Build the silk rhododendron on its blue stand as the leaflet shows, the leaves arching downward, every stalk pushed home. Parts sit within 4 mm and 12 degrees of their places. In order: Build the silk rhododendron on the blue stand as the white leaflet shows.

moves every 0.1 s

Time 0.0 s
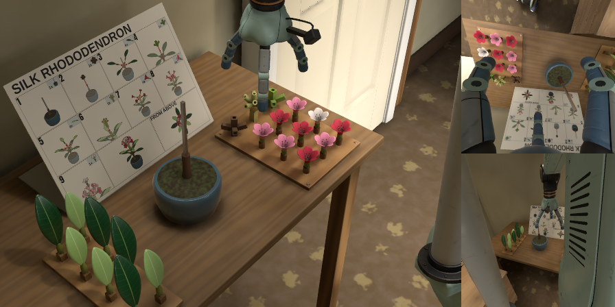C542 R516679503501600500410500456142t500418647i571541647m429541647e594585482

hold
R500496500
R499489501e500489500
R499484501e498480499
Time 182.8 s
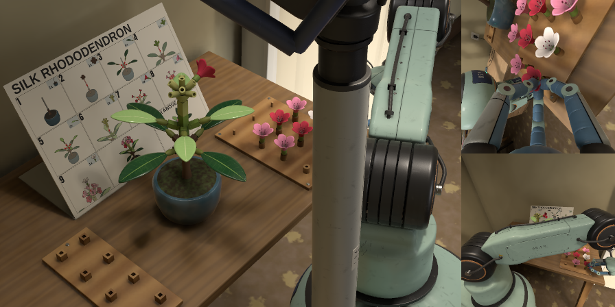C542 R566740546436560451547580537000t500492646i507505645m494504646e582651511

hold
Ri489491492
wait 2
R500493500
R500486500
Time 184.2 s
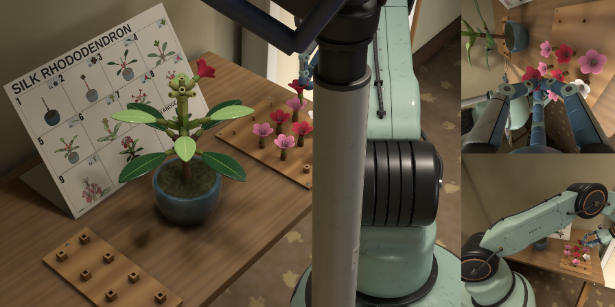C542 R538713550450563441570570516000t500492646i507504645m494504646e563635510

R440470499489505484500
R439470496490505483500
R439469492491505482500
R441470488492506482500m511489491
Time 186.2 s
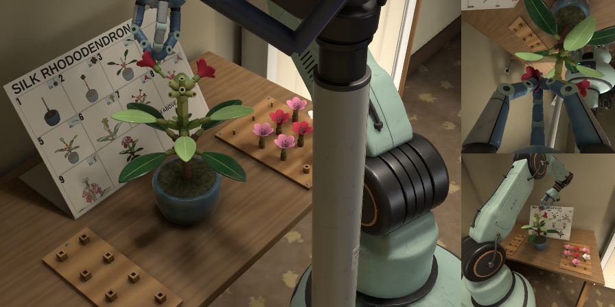C542 R466672513492572432597489476000t500491646i507504645m494503646e516607483

hold
Ri492490494
hold
hold
R502501498500498499500
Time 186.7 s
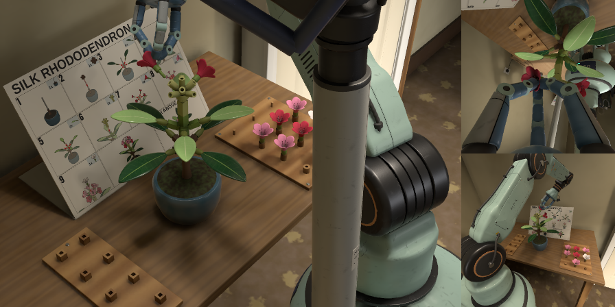C542 R467671513492572432597489476000t500491646i507504646m494503646e516607483

R504502495499496498500
R505503494499497498500
R505503494
R504502496
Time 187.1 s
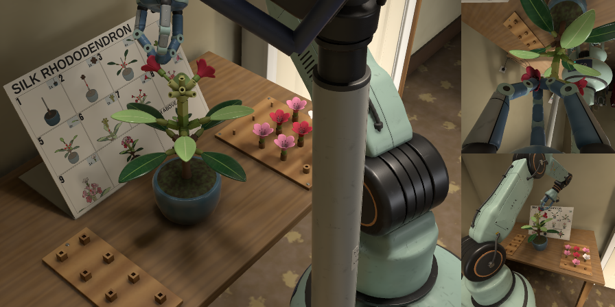C542 R469673510496572431597486480000t500491646i507504646m494503646e516606482

Rm509489493
hold
hold
hold
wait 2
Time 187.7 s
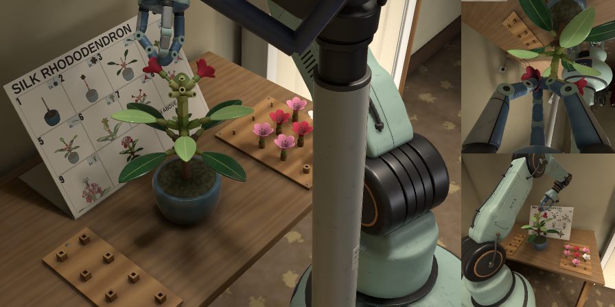C542 R469673510496572431597486480000t500491646i507504646m494503646e516606482

R502502498500500499500
R504504496499500497500
R504504496498499497500t500514492i493490494
R504503496498499498500
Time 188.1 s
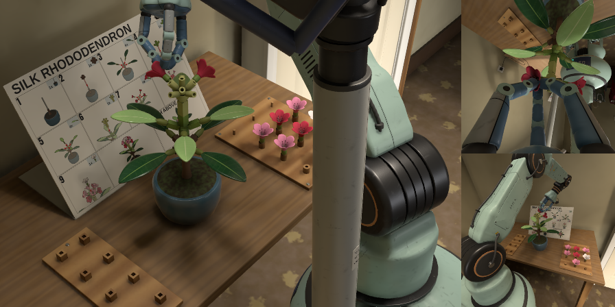C542 R471674509499571430597483481000t500491646i507504646m494503646e516606482

R502502498498500499500
R500501500t500511494i495493496m507492495
Rt500504498i498498498m502497498
R500500500t500499500i501501500m499501500
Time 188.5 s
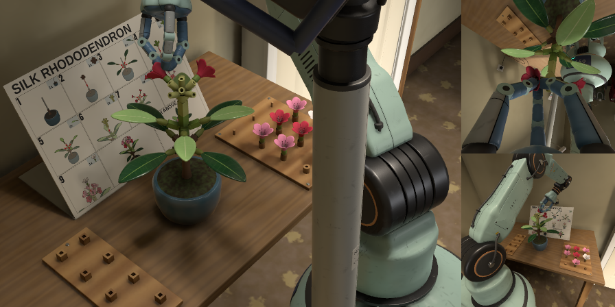C542 R471675508499570428597482481001t500490647i507504646m494503646e516606482

Rt500497500i503502500m497502500
Rt500495500i505502500m496502500
Rt500492500i508504501m490505500
Rt500494500i506503501m492504500
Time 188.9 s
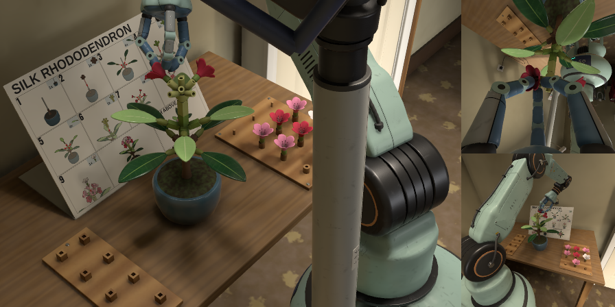C542 R471674508499570428597482481011t500485647i512506646m489506646e516606482

Rt500497500m495503501
Ri501501500
Rm500501500
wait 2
R499496504
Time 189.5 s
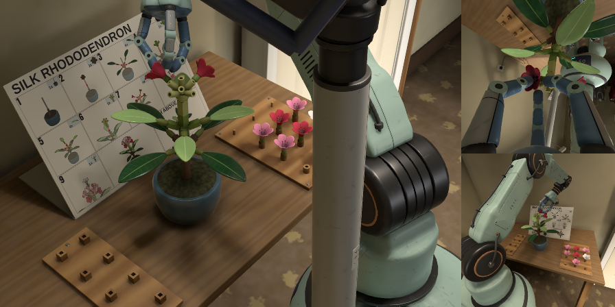C542 R471674508499570428597482481020t500481647i515509646m485509646e516606482

R499492508
R498491511
R495492512
R494493513501501500500
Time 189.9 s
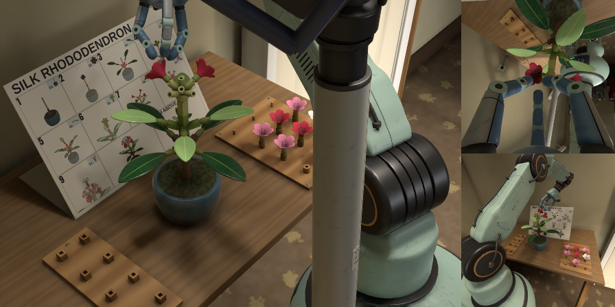C542 R470671513499570429597482481020t500481647i515509646m485509646e515610485

R494496515503502501500t500495500i506503500m494503500
R497503523506504501500t500486500i513508500m487507500
R501512531509507501500m488507500
R512524535511510500500
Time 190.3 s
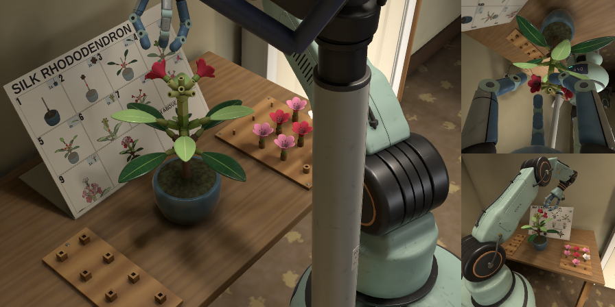C542 R468672523494576435595485474042t500470647i525514646m475514646e515614489

R523534534512511498500
R533540530513511496500
R538541526513510496500
R541541522513508495500
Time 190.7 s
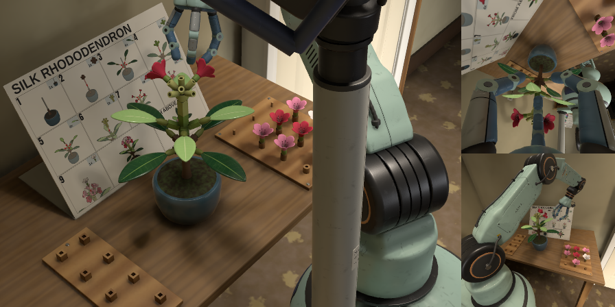C542 R483691538489587452588487455049t500467647i528517646m472516646e522612491

R543540521514507495500
R544538519515506495500
R546537517515505495500
R547534515516504495500
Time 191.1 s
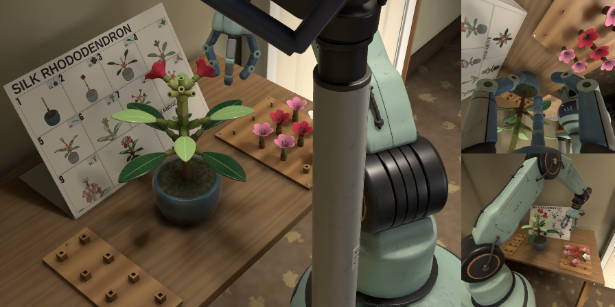C542 R503708546491596472583492445049t500467647i528517646m472517646e530608491

R549534513516504494500
R549532510516502494500
R547533506515501495500
R537533503512501496500
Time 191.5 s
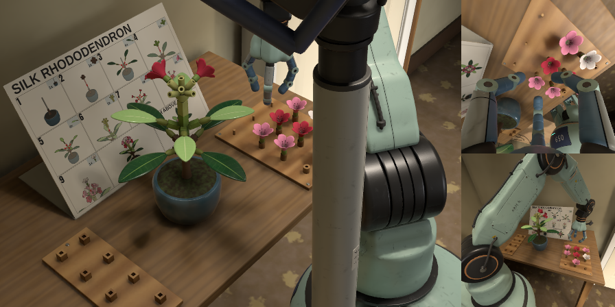C542 R521721551497600492581498441049t500467647i528517646m472517646e537604490

R525531501508500497500
R513523500504499498500
R505513499
R501506499501500499500
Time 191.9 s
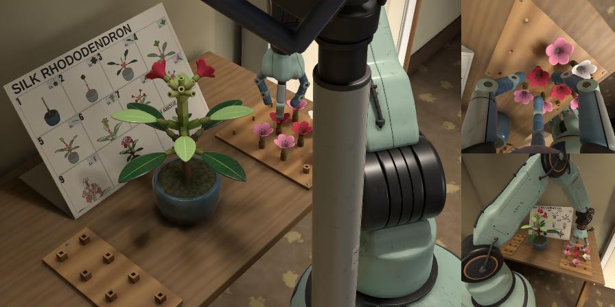C542 R529732551500600499581500441049t500467647i528517646m472517646e538606492

hold
hold
hold
hold
R500510500
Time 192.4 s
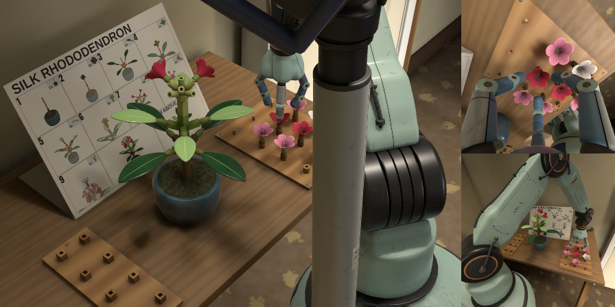C542 R528732551500600500581500441049t500467647i528517646m472517646e538606492

R500519500t500501500i500499500
R500520500i499499500m501499500
R500516500t500504500i497498500m504498500
R500511499t500504499i496498499m504497499
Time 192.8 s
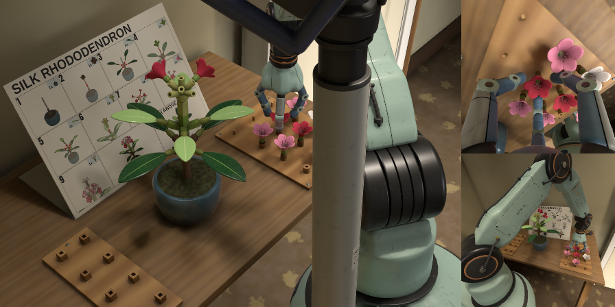C542 R529740551500600499581500441045t500470647i527515646m474515646e537611495

R499508500t500505500i497498500m503498500
R499507500i496498500m503498500
R500507500t500502500i498499500m502499500
R500507500t500506498i493496498m508496498
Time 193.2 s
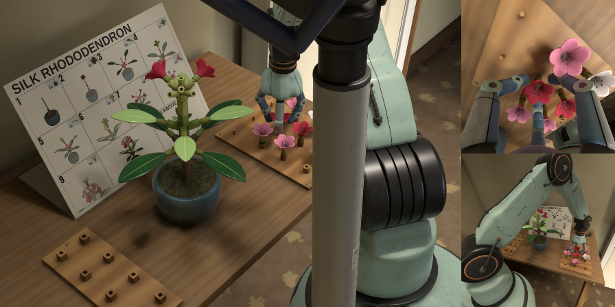C542 R528743551500600500581500441037t500474647i523513646m477513646e537613497

R500506500t500505500i492496501m508496501
Rt500503500i498499500m502499500
Rt500505499i495497498m504497498
R500500500t500504500i496498500m504498500
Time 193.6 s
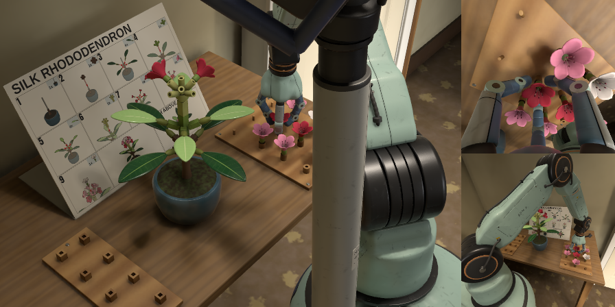C542 R528744551500600500581500441023t500481646i517510645m483510645e537614497

Ri498499501m502499501
Rt500502501i499499501m501499501
Rt500504501i497498501m503498501
Ri496498500m504498500
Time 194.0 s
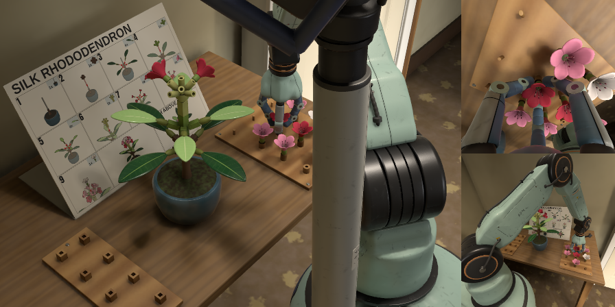C542 R528745551500600500581500441016t500484647i514508647m486508647e537614497

Rt500505500i496498500m504498500
Rt500506500i495497500m505497500
hold
Rt500501499i498499499m502499499
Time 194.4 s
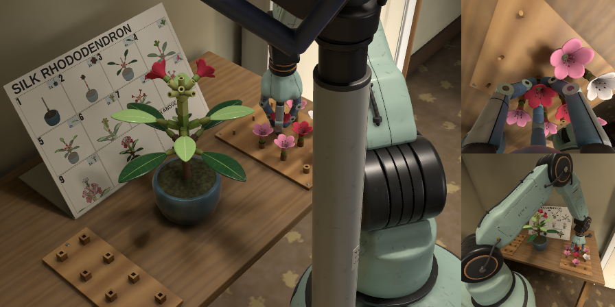C542 R528744551500600500581500441009t500489647i511507648m489507648e537614497

Rt500505497i493496495m507496495
Rt500509494i487492491m513493491
Rt500512493i485491490m515491490
Rt500511494m514492491
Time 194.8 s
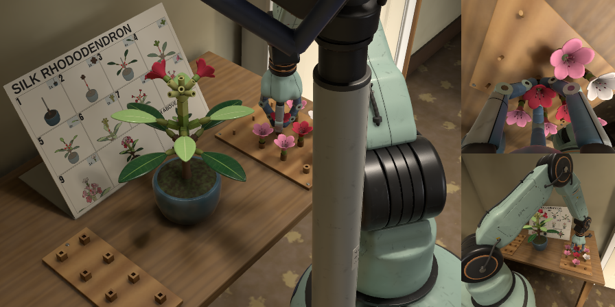C542 R528745551500600500581500441006t500490646i510506646m490506646e537614497

hold
hold
R500493500
R500486500
R500483500
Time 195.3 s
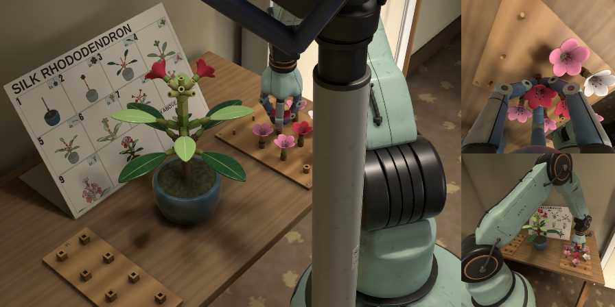C542 R528742551500600500581500441006t500490646i510506646m490506646e537612496

R497483500500499500500
R487478501501494499500
R475473502501489498500
R462468501502483496500
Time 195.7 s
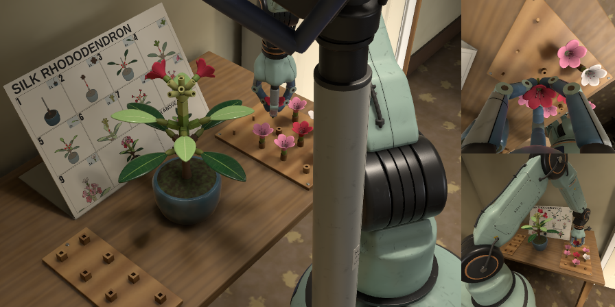C542 R523732552501600501586499448006t500490646i510506646m490506646e535607492

R451465500502478494500
R446464497503476494500
R445465494503476494500
R445466491503477493500
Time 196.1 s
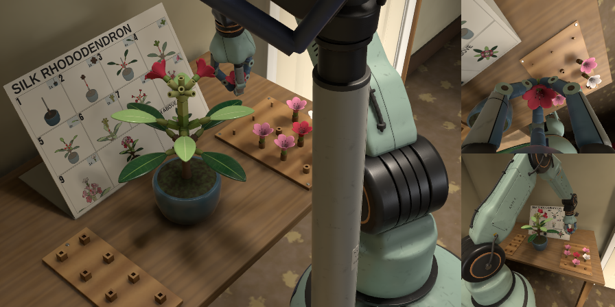C542 R504718551508599507597494476006t500490646i510506646m490505646e524602482

R446466489504478493500
R446466485505479493500
R447467482505481492500
R448468479504482491500
